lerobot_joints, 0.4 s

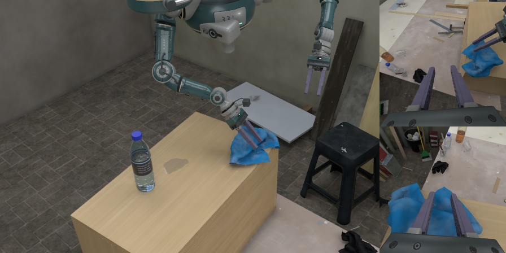R joints 29 24 -71 84 -163 34 28, 376 0 441, 51 46 -73, 67 -74 0, 34. L joints 47 88 -86 117 -82 8 -33, 341 242 583, 59 -49 -64, -64 -77 0, 34. Torso joints 1121. Camera 1634 -569 1549, -78 20 -59, 30 95 -8
{"right_j1.pos": 28.8, "right_j2.pos": 23.6, "right_j3.pos": -71.1, "right_j4.pos": 83.9, "right_j5.pos": -163.3, "right_j6.pos": 34.5, "right_j7.pos": 28.0, "right_grip.pos": 43, "left_j1.pos": 46.7, "left_j2.pos": 87.9, "left_j3.pos": -85.8, "left_j4.pos": 116.5, "left_j5.pos": -81.8, "left_j6.pos": 7.5, "left_j7.pos": -32.5, "left_grip.pos": 42, "t1.pos": 1120.5}

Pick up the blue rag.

{"right_j1.pos": 31.2, "right_j2.pos": 13.0, "right_j3.pos": -73.9, "right_j4.pos": 60.1, "right_j5.pos": -159.7, "right_j6.pos": 21.5, "right_j7.pos": 23.7, "right_grip.pos": 43, "left_j1.pos": 46.7, "left_j2.pos": 87.9, "left_j3.pos": -85.8, "left_j4.pos": 116.5, "left_j5.pos": -81.8, "left_j6.pos": 7.5, "left_j7.pos": -32.5, "left_grip.pos": 42, "t1.pos": 1120.5}
